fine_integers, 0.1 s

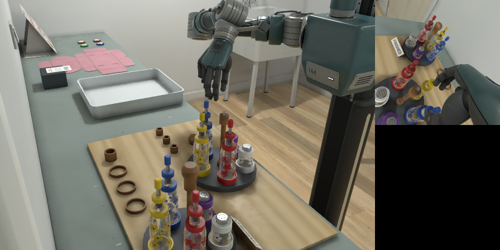R 463 -13 260, -1 0 -100, 82 58 -1, 52, tips 15 13 124, 24 81 125, 7 80 125, -10 40 66, -21 39 59. Base. Camera 931 747 621, -39 -79 -47, -90 44 0
46317,-1313,26024,-14438,-27854,60,5221,1500,1327,12416,2403,8058,12537,659,8038,12520,-978,3990,6576,-2128,3894,5940,0,0,0

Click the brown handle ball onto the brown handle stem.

46423,-6197,25787,-14231,-27931,64,5319,1509,1252,12414,2400,8107,12536,655,8072,12515,-983,3991,6504,-2065,3927,5966,-4,-4,1
